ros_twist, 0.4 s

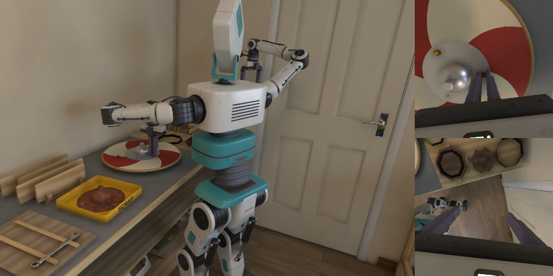R 316 -478 359, 0 0 -100, 0 -100 0, 128. L 440 119 42, 0 0 -100, -90 -45 0, 12. Base. Camera -810 904 684, 68 -64 -35, -67 -74 5

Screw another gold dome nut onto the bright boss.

right_twist: {linear: {x: 0.000, y: 0.000, z: 0.000}, angular: {x: 0.00, y: 0.00, z: 0.00}}
right_gripper: {position: 0.128}
left_twist: {linear: {x: 0.000, y: 0.000, z: 0.000}, angular: {x: 0.00, y: 0.00, z: -2.18}}
left_gripper: {position: 0.000}
cmd_vel: {linear: {x: 0.000, y: 0.000}, angular: {z: 0.000}}
